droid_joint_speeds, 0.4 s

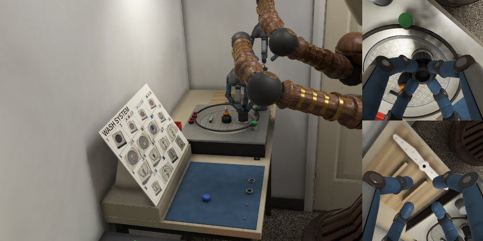R joints -42 116 60 118 53 101 9, 462 -401 1107, 0 0 -100, 9 100 0, 55, tips 0 -37 179, 37 0 179, 0 38 179, -37 0 179. L joints 23 111 -79 104 113 -94 69, 564 -38 1005, 0 0 -100, -96 27 0, 30, tips 0 25 178, 25 1 178, 0 -24 177, -24 1 178. Torso joints 96. Camera 507 1494 1679, 19 -88 -43, -98 -17 -10

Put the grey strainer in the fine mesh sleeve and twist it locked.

[0.00, 0.00, 0.00, 0.01, 0.00, 0.00, 0.00, 0.72, 0.000, 0.000, 0.000, 0.000, 0.000, 0.000, 0.000, 0.000, 0.000, 0.000, 0.000, 0.000, 0.01, -0.01, -0.04, 0.03, -0.02, 0.05, 0.01, 0.92, 0.000, 0.000, 0.000, 0.000, 0.000, 0.000, 0.000, -0.003, 0.002, 0.000, 0.004, 0.000, 0.003]
